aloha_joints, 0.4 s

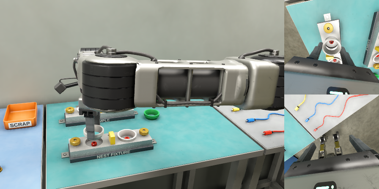R joints 117 34 -91 104 -65 98 -109, 388 -110 279, 0 0 -100, 0 -100 0, 110. L joints 80 113 -90 97 93 -80 -107, 223 602 79, 0 0 -100, 100 -1 0, 57. Torso joints 426. Base. Camera -422 438 491, 91 4 -41, 6 -100 4
[1.391, 1.965, -1.575, 1.690, 1.620, -1.392, -1.861, 0.52, 2.045, 0.596, -1.590, 1.808, -1.128, 1.715, -1.900, 1.00, 0.426, 0.000, 0.000, 0.000]

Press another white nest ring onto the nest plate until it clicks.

[1.409, 1.962, -1.621, 1.686, 1.611, -1.364, -1.857, 0.36, 2.043, 0.597, -1.591, 1.812, -1.131, 1.712, -1.899, 1.00, 0.428, 0.000, 0.000, 0.000]
